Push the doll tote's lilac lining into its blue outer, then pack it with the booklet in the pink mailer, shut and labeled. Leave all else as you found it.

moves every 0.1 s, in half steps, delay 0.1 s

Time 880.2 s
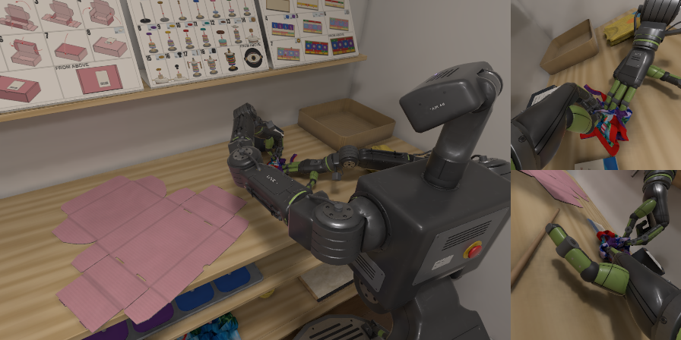C535 R547689495477596513408474530096t620535537i526640601m504651604r483640602l476537555e656649472 L523664507514598485428500430000t517455621i522441626m504449622r490457556l478458551e497620425

L521492498495488494500
L523496496495490494500
L526496497495490494500e498498501
L526496494494490492500
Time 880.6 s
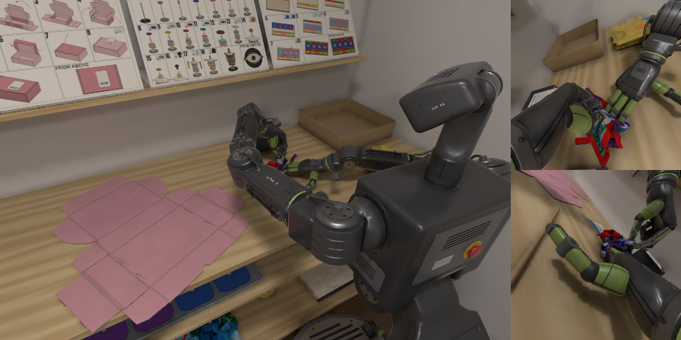C535 R547689495477597513408474530095t620535537i526640601m504651605r483640602l476537555e656649472 L527663507519597483433500425000t517455621i522441626m504449622r490457556l478458551e497620424

L525496492495490494500
L525498492496490493500
L524498491498492494500
L524496488496492495500
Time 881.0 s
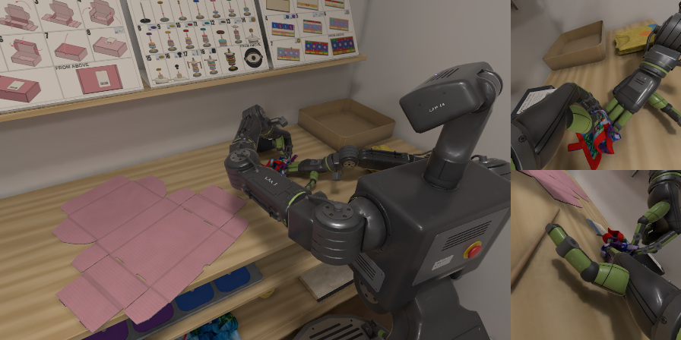C535 R547689495477596513408474530095t620535537i526640601m504650605r483640603l476537555e656649472 L533663505526595481439500421000t516455621i522441626m504449622r490457556l478458551e495621423

L524496488496492495500
L524498488498492494500
L522498489498492494500
L516496491497494497500
